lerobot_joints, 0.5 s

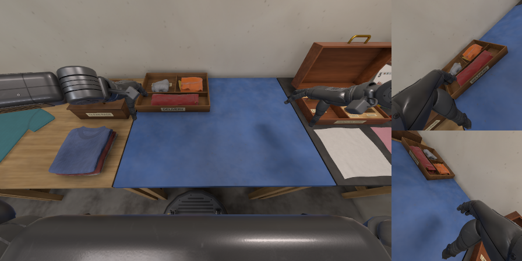R joints 66 94 -63 115 95 -48 -5, 411 -393 180, 8 4 -100, 90 43 9, 96, tips 15 -12 123, 21 105 124, 4 107 125, -13 107 122, -28 104 102. L joints 121 63 -122 129 54 -56 70, 448 219 181, 12 -2 -99, -98 16 -12, 96, tips 15 12 123, 21 -104 125, 4 -106 126, -13 -106 122, -28 -105 102. Torso joints 296. Base. Head 0 54. Camera 81 -1 554, 55 0 -84, 0 -100 0
{"right_j1.pos": 66.0, "right_j2.pos": 94.2, "right_j3.pos": -63.4, "right_j4.pos": 115.4, "right_j5.pos": 95.4, "right_j6.pos": -47.7, "right_j7.pos": -5.4, "right_grip.pos": 100, "right_thumb_x.pos": 15.0, "right_thumb_y.pos": -12.0, "right_thumb_z.pos": 123.0, "right_index_x.pos": 21.4, "right_index_y.pos": 105.4, "right_index_z.pos": 124.0, "right_middle_x.pos": 3.6, "right_middle_y.pos": 106.5, "right_middle_z.pos": 125.2, "right_ring_x.pos": -12.9, "right_ring_y.pos": 107.0, "right_ring_z.pos": 121.9, "right_little_x.pos": -28.1, "right_little_y.pos": 104.4, "right_little_z.pos": 102.2, "left_j1.pos": 120.9, "left_j2.pos": 63.2, "left_j3.pos": -121.8, "left_j4.pos": 129.4, "left_j5.pos": 54.4, "left_j6.pos": -55.6, "left_j7.pos": 70.4, "left_grip.pos": 100, "left_thumb_x.pos": 14.9, "left_thumb_y.pos": 12.4, "left_thumb_z.pos": 122.9, "left_index_x.pos": 21.1, "left_index_y.pos": -104.1, "left_index_z.pos": 124.8, "left_middle_x.pos": 3.8, "left_middle_y.pos": -105.9, "left_middle_z.pos": 125.6, "left_ring_x.pos": -12.6, "left_ring_y.pos": -106.5, "left_ring_z.pos": 121.7, "left_little_x.pos": -28.1, "left_little_y.pos": -104.5, "left_little_z.pos": 102.1, "t1.pos": 295.7, "forward.pos": 0.0, "left.pos": 0.0, "turn_left.pos": 0.0, "pan.pos": 0.0, "tilt.pos": 54.5}

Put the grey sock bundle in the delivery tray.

{"right_j1.pos": 66.2, "right_j2.pos": 94.8, "right_j3.pos": -63.0, "right_j4.pos": 116.2, "right_j5.pos": 95.0, "right_j6.pos": -48.0, "right_j7.pos": -4.2, "right_grip.pos": 100, "right_thumb_x.pos": 15.0, "right_thumb_y.pos": -11.5, "right_thumb_z.pos": 123.3, "right_index_x.pos": 21.4, "right_index_y.pos": 105.4, "right_index_z.pos": 124.0, "right_middle_x.pos": 3.7, "right_middle_y.pos": 106.1, "right_middle_z.pos": 125.1, "right_ring_x.pos": -12.8, "right_ring_y.pos": 107.0, "right_ring_z.pos": 122.0, "right_little_x.pos": -28.4, "right_little_y.pos": 103.7, "right_little_z.pos": 102.6, "left_j1.pos": 121.9, "left_j2.pos": 66.9, "left_j3.pos": -121.6, "left_j4.pos": 134.1, "left_j5.pos": 54.9, "left_j6.pos": -57.5, "left_j7.pos": 69.2, "left_grip.pos": 100, "left_thumb_x.pos": 15.0, "left_thumb_y.pos": 12.2, "left_thumb_z.pos": 123.6, "left_index_x.pos": 21.1, "left_index_y.pos": -105.4, "left_index_z.pos": 124.5, "left_middle_x.pos": 3.8, "left_middle_y.pos": -105.9, "left_middle_z.pos": 125.5, "left_ring_x.pos": -12.5, "left_ring_y.pos": -106.6, "left_ring_z.pos": 121.7, "left_little_x.pos": -28.1, "left_little_y.pos": -104.7, "left_little_z.pos": 102.2, "t1.pos": 295.7, "forward.pos": 0.0, "left.pos": 0.0, "turn_left.pos": 0.0, "pan.pos": 0.0, "tilt.pos": 54.4}
